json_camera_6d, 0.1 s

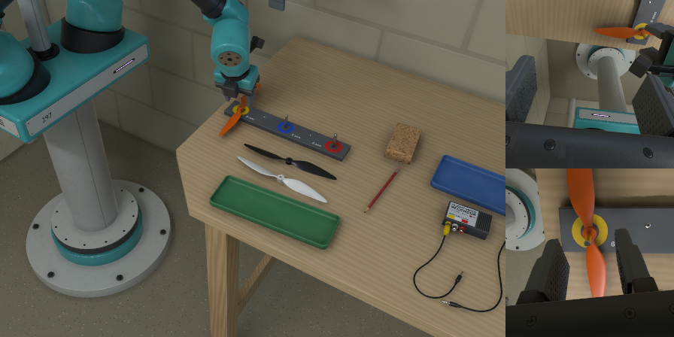R -31 -181 1303, 9 46 89, 93 27 -23, 46. L 84 -406 1229, -3 71 71, -54 58 -61, 94. Camera 1658, 3 -71 -71
{"right": {"position": [-0.031, -0.181, 1.303], "rotation": [0.347, -0.848, 0.401, 0.933, 0.272, -0.234], "gripper": 0.046}, "left": {"position": [0.084, -0.406, 1.229], "rotation": [0.839, 0.402, -0.367, -0.543, 0.581, -0.607], "gripper": 0.094}}

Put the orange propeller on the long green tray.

{"right": {"position": [-0.027, -0.175, 1.331], "rotation": [0.346, -0.849, 0.400, 0.934, 0.270, -0.234], "gripper": 0.029}, "left": {"position": [0.083, -0.406, 1.229], "rotation": [0.839, 0.402, -0.367, -0.543, 0.580, -0.607], "gripper": 0.094}}
